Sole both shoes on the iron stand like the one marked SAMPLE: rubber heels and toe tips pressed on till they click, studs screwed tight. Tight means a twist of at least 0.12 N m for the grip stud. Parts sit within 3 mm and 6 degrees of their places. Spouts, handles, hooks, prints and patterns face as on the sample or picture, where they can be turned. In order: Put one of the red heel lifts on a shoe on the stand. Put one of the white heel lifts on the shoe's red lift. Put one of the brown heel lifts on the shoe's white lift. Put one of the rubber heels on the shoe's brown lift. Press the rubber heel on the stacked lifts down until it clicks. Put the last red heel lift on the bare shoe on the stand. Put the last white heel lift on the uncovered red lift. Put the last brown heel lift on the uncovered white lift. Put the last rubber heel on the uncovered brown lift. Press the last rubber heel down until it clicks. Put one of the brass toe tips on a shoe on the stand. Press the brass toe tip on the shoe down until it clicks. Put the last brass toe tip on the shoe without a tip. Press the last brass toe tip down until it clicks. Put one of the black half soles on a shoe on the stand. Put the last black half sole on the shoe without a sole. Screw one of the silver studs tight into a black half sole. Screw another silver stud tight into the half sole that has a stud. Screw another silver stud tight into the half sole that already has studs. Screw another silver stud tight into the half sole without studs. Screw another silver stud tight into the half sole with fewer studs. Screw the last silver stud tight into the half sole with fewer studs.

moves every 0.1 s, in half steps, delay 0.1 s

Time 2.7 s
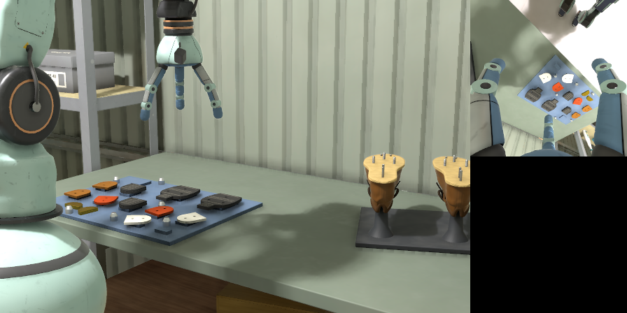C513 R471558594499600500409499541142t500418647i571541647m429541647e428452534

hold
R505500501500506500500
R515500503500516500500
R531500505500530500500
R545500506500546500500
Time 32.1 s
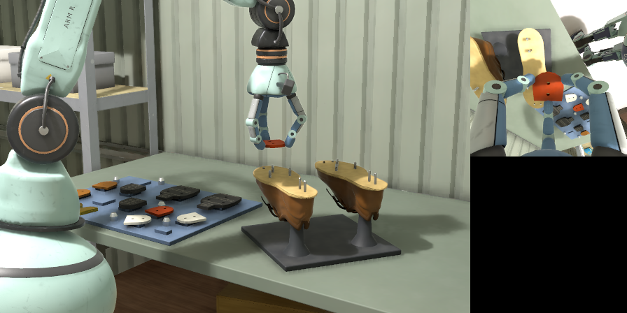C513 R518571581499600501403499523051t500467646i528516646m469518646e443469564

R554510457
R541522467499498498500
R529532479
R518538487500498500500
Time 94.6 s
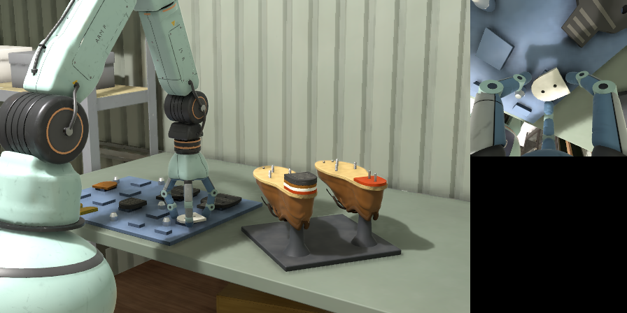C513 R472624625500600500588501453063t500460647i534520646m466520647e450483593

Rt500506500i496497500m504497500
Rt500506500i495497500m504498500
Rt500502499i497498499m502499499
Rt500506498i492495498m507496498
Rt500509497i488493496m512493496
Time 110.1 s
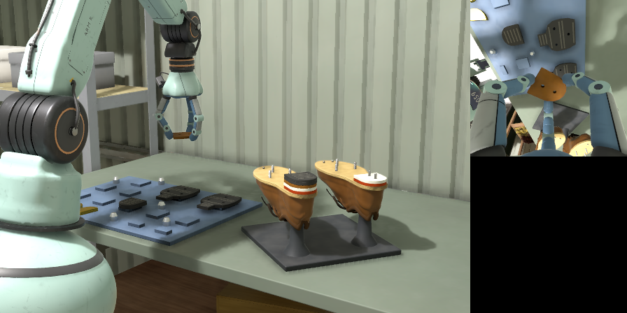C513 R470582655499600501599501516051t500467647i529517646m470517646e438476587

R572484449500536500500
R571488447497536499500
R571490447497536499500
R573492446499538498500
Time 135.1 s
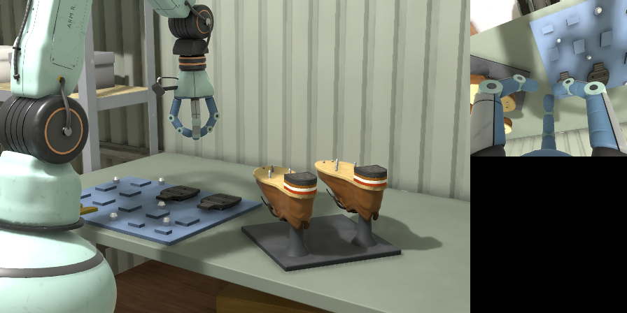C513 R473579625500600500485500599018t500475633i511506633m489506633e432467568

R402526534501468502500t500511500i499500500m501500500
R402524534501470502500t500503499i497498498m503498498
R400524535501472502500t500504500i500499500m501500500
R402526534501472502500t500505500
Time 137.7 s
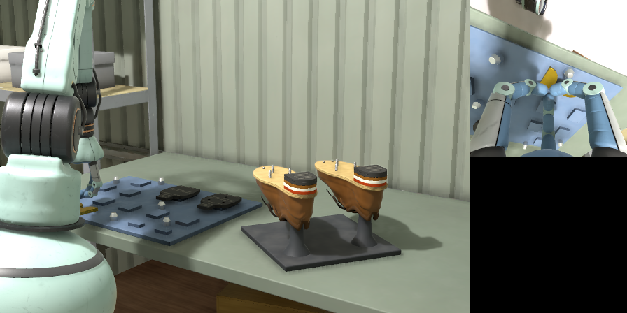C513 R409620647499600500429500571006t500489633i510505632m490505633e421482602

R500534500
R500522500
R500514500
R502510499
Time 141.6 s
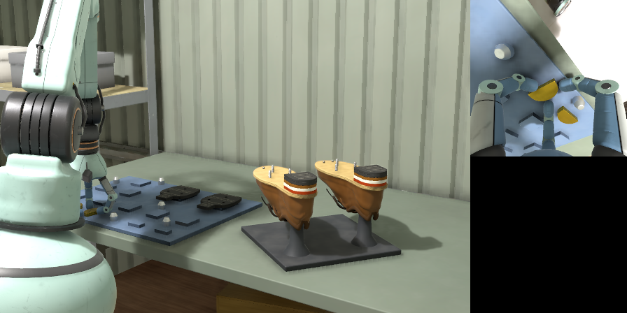C513 R412628643500600500405500531037t500473632i523513633m477514633e422486607

R500506500
hold
Ri501501500
Ri501501501
Rt500505501i497498501m504498501
hold
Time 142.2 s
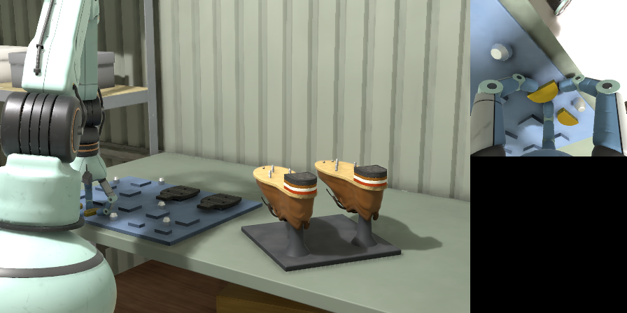C513 R412629643500600501405500531037t500473632i523513632m477513632e421487608

Ri496498501
Rt500500501i496498500m504497500
Rt500499499i498499499m502499499
Rt500502498i496498498m505497497
Rt500504497i494497496m507496495
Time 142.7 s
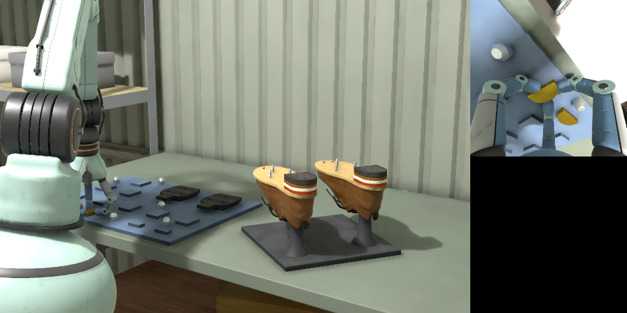C513 R412629643500600501405500531030t500477633i520511632m480512633e421487608

Ri494497497m506496497
Rm506496497
R500494500
R502480499
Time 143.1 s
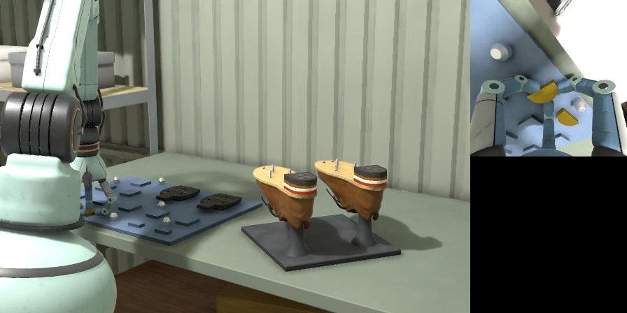C513 R412629643500600501405500531029t500477631i520511631m481512632e421487608

R505462497i496498498m505496497
R510448497500502500500t500502499i497499499m504497498
R520440495t500503499
R528440493497504499500i496498498m505496497
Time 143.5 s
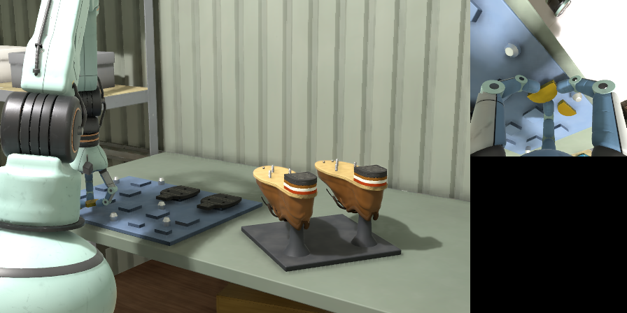C513 R413621642500600501405500531029t500477632i519511631m480511632e422482602

R536444491497506499500t500504498
R541450490500506500500i495497498
R550456487500506500500
R560456484500508500500m506495496
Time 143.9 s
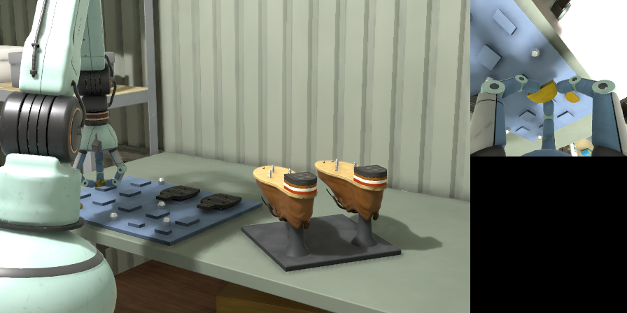C513 R420609641500600500406500535029t500477632i519510631m480511632e426475591

R566460483500508500500
R572464481499508498500
R579466480499510498500
R581468481499512498500
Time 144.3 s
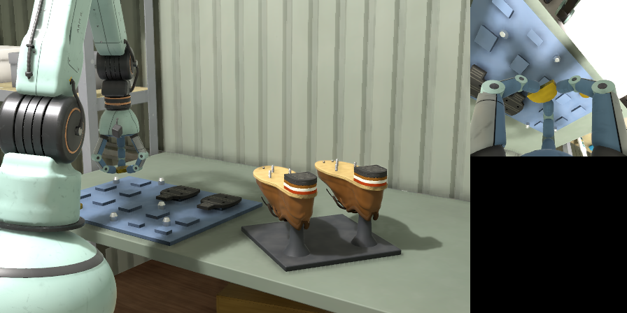C513 R435600637499600500408499540029t500476632i519510632m480511632e429471581

R583468480499512498500
R582468478500512500500
R582468478500512500500
R583468480499512498500
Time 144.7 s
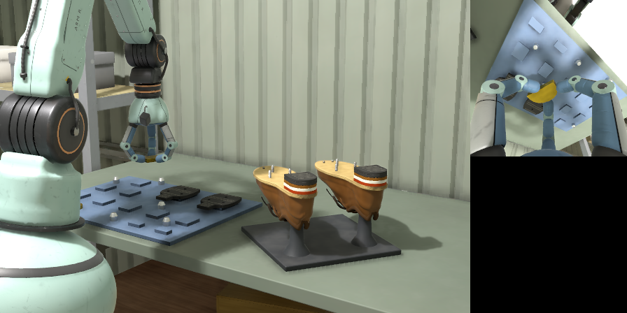C513 R452593632499600501412499548029t500476632i519510632m480511632e432469575

R580470479499512498500
R582470478499512498500
R582474478499512498500
R583476480499512498500
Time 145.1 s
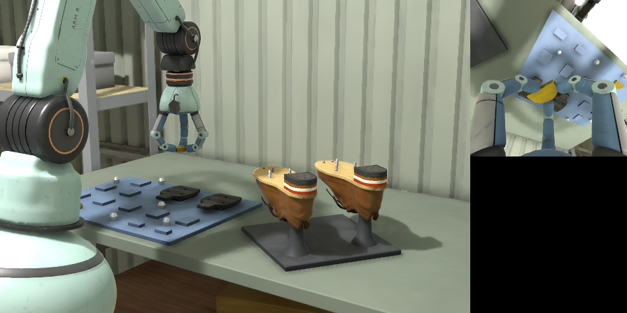C513 R470586628499600501417499556029t500476632i519510632m480511632e434468571

R585480479499510498500
R586484476499510498500
R587488478499510498500
R587494478500508500500
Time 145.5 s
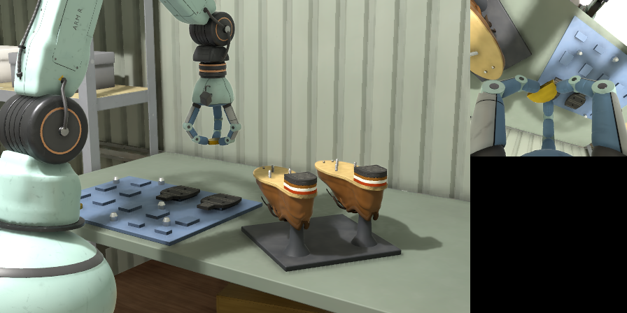C513 R489582623499600501422499563029t500476632i519510632m480511632e439470572

R585500479500508500500
R580508479499508498500i496497498m505494497
R566518483
R547522489
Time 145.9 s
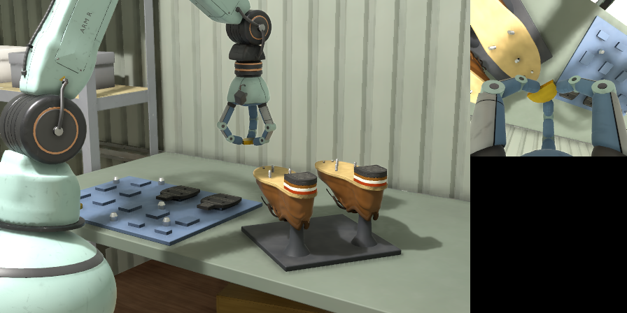C513 R508582618499600501426498568029t500476632i519510632m480511632e448474575

R527520494
R510514497
hold
hold
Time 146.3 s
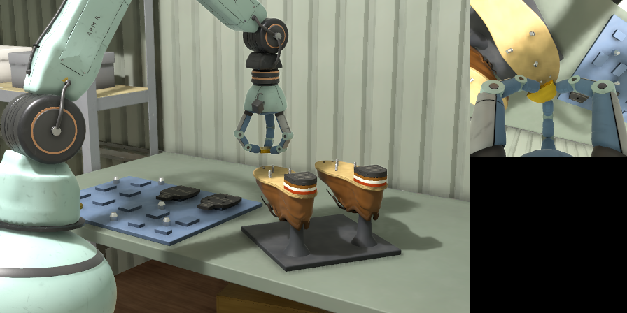C513 R515586616499600501427499568029t500476632i519510632m480510632e453477577

hold
R500500500
Rt500506497i498497498m506495496
hold
hold
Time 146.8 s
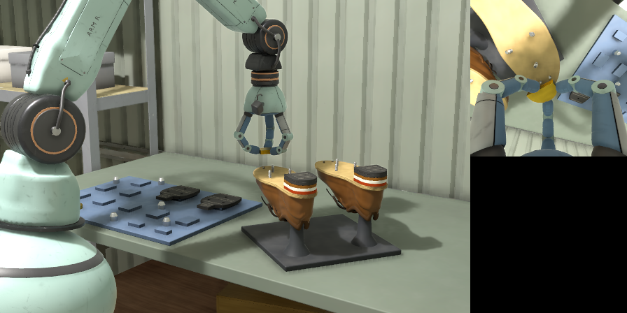C513 R515586616499600501427499568029t500476632i519510632m480510632e453477577

R500508500
R499518498498500501500
R498524497
R496526498498498501500
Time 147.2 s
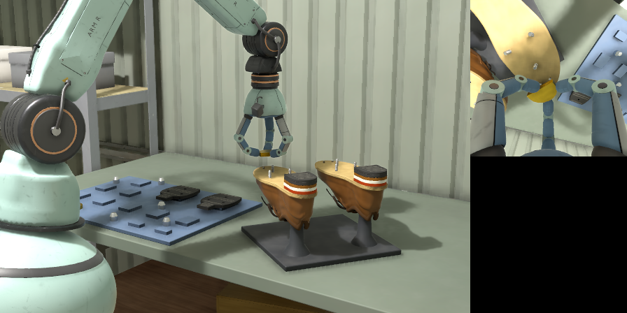C513 R514588616499600500427499568029t500476632i520509631m480511632e454477577

R496520498
R499512498
R500508500
R500508500t500504498i499500500m503496498
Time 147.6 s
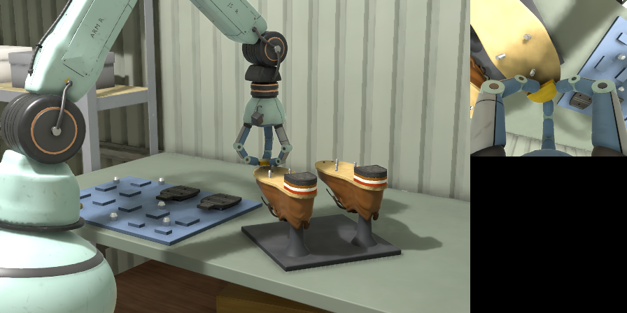C513 R514592615499600499426499567029t500476632i520509631m480511632e456479579

R500506500
R500506500
hold
hold
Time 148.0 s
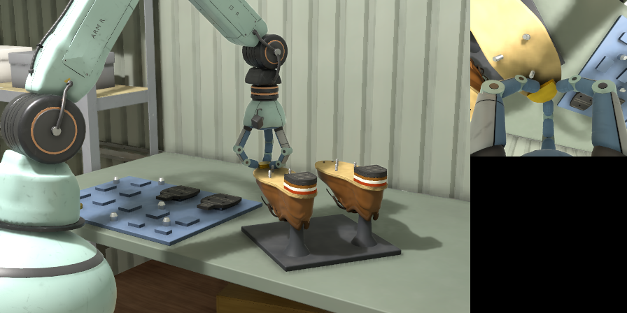C513 R514594615499600499426499567030t500476632i520510632m480511632e456479579

hold
Rt500502499i499499500m502498499
Rt500501500i499500500m501500500
Rt500498500i502501500m498501500
Rt500496500i503502500m497502500
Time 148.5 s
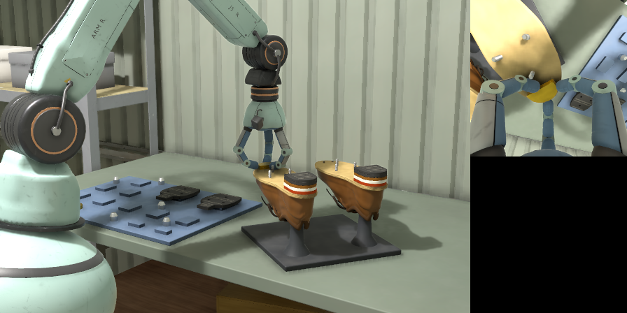C513 R514594616499600499426499567030t500476632i520510632m480511633e457479579

hold
Rt500499500m498501500
Ri501501500m499501500
hold
R500496500498500501500i500501500
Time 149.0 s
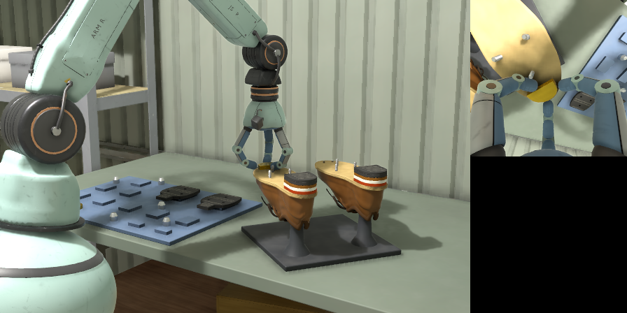C513 R514594616499600499426499567037t500473632i523512632m477512633e456479579

R500490500i500501500m500501500
R498486501
R496484505
R493488511
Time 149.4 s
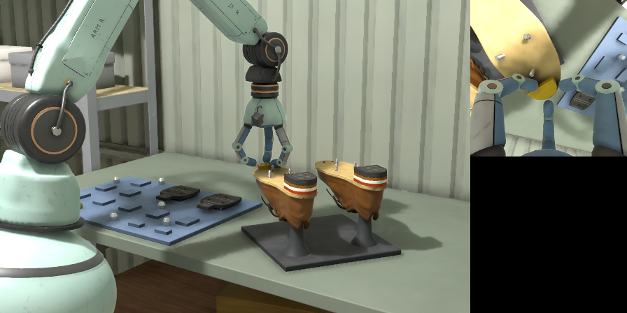C513 R514592616498600499426500567037t500473633i523513633m477513633e456479579

R489494518
R488498519
R492500514
R496500509
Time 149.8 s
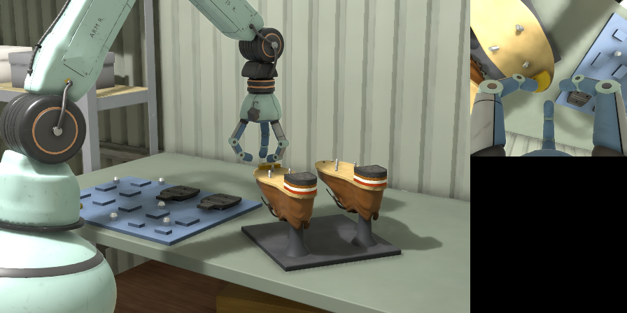C513 R512591619498600499426500567037t500473633i523513633m477513633e454478579

hold
hold
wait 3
R500506500
R500510500
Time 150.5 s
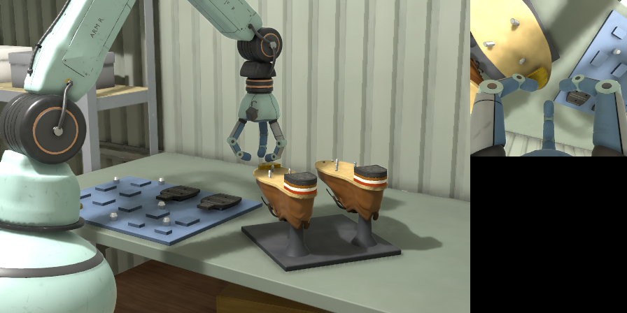C513 R511591620498600499426500567037t500473633i523513633m477513633e454478580

R500516500
R498520501
R498524501
R498528501500500500500
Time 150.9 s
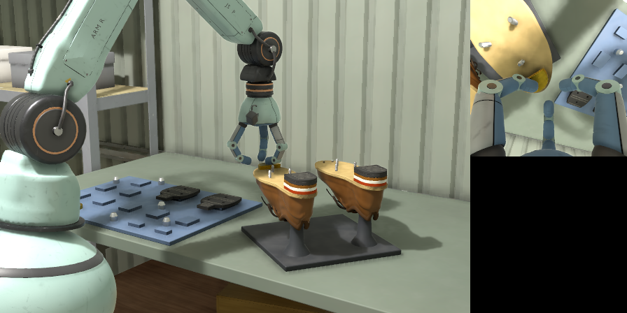C513 R511593620499600499426500567037t500474630i523513633m477513633e455479580

R497530502t500499504
R495530503t500498506
Rt500497508
Rt500497509
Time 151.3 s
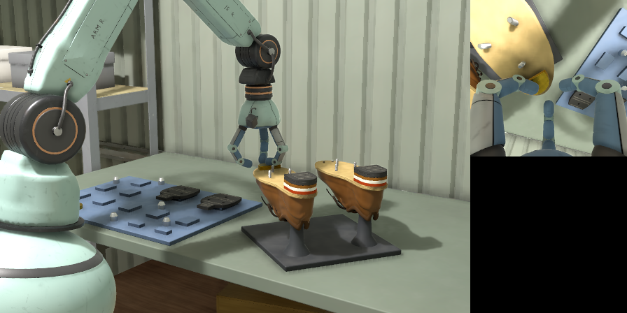C513 R512594619501600498426502567036t500475627i523513633m477513633e455479581

R495518503t500496510
R495508503t500496511
R495500503t500496510
R497494502t500496508
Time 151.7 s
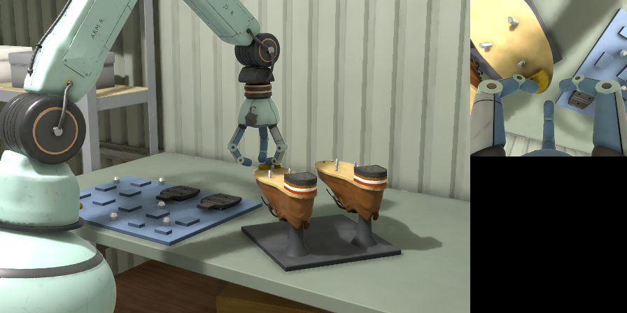C513 R512593620501600498426502567037t500474631i523513633m477513633e455479581

R498492501t500496506
R499492498
R501494497t500497501
Rt500500499
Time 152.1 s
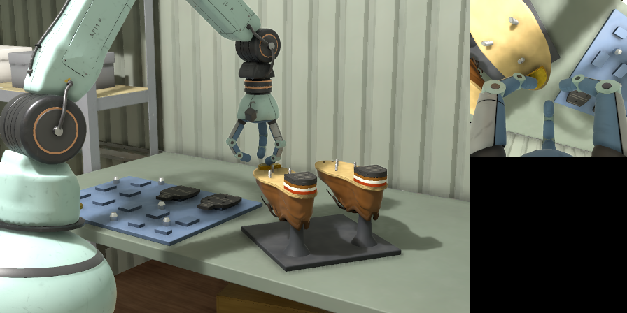C513 R511591620499600498426501567039t500471638i523513633m477513633e454478580

Rt500502495
Rt500503495
Rt500502496
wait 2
R497486502
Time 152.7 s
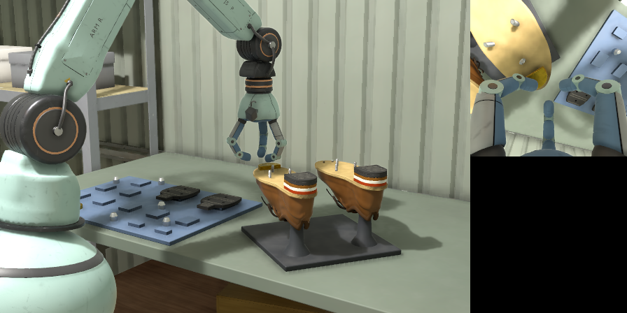C513 R511591620499600499426500567037t500473633i523513633m477513633e454478580

R490472503
R479466508500502500500
R467466510500506500500
R451474515500512500500
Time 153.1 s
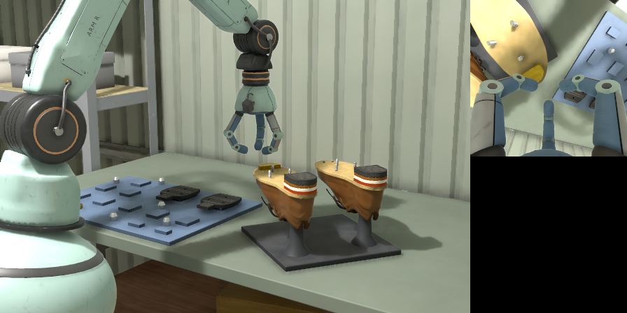C513 R509586621499600499426500568037t500473633i523513633m477513633e451476578

R436482521500520500500
R421490527500528500500
R410498531500536500500
R403506533501542502500
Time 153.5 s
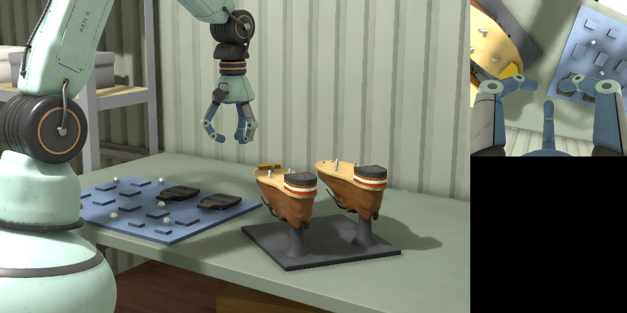C513 R495581625499600499437501578037t500473633i523513633m477513633e443472575

R402510531501546502500
R402514531501552502500
R402516534503554501500
R400520535503558501500
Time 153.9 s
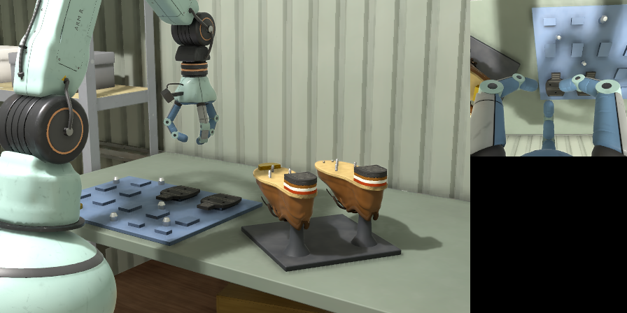C513 R474583632499600499468501595037t500473633i523513633m477514633e436470574

R402522534501558502500
R401524532501560502500
R402526534501560502500
R403526533501560502500
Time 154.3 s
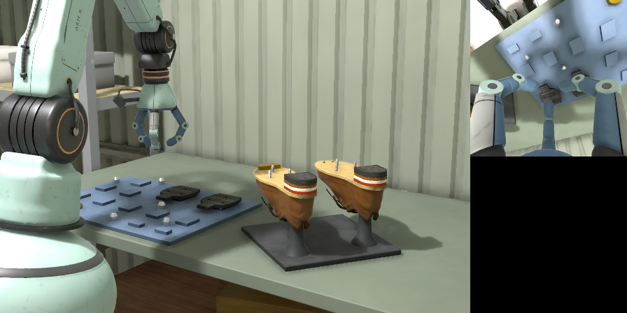C513 R452588639500600499512501599037t500473633i523513633m477514633e432470576

R403526533501560502500
R402526531501556502500
R407524531501552502500
R416526527501548502500
